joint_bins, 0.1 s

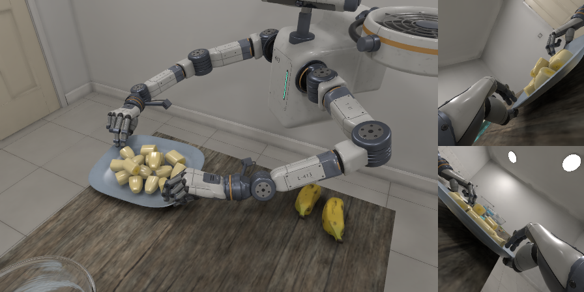R joints 78 11 -89 38 0 37 75, 643 81 802, 36 66 -66, 24 62 75, 16, tips 13 28 126, 24 59 125, 6 60 125, -10 41 61, -21 40 55. L joints 78 87 -97 98 61 15 19, 536 349 804, 71 -17 -68, -63 28 -73, 11, tips 15 -34 124, 24 -59 125, 6 -60 125, -10 -40 66, -21 -39 59. Torso joints 360. Camera 589 928 1390, -23 -77 -60, -96 28 0

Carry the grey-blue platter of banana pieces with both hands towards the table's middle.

132 128 117 130 143 127 122 6 128 128 128 128 128 128 128 128 128 128 128 129 128 128 129 128 129 128 128 125 128 131 0 128 128 128 128 128 128 128 128 128 128 128 128 128 128 128 129
